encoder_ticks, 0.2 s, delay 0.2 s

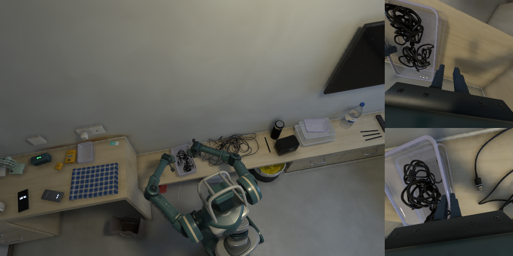R joints 57 17 -58 66 55 -81 52, 581 -89 59, 15 17 -97, -21 -96 -20, 8. L joints 100 19 -121 72 -80 55 38, 598 106 141, 23 -6 -97, 24 97 0, 22. Torso joints 118. Base. Camera -224 236 1998, 46 -21 -86, -51 -86 -7
2692,2239,1383,2801,2676,1129,2641,8,3184,2260,671,2872,1133,2678,2477,22,118,0,0,2048

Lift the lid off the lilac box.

2697,2253,1399,2832,2691,1115,2643,5,3184,2260,671,2873,1133,2678,2477,22,118,0,0,2048
